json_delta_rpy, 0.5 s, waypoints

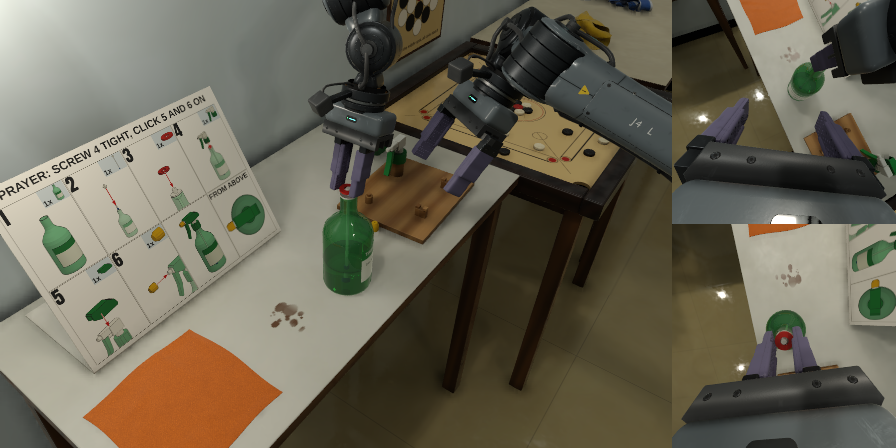R 480 51 207, 21 19 -96, 67 -74 0, 25. L 354 97 252, 55 7 -83, 14 -99 0, 94. Base. Camera 643 749 705, -16 -76 -63, -98 20 0

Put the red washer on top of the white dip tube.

{"right": {"position": {"x": -0.3, "y": 0.2, "z": -1.4}, "rotation": {"roll": 0.1, "pitch": 0.0, "yaw": 0.0}, "grip": 0.47}, "left": {"position": {"x": 0.0, "y": -0.1, "z": 0.0}}, "base": {"forward": 0.1, "left": 0.1, "turn_left": 0.0}}
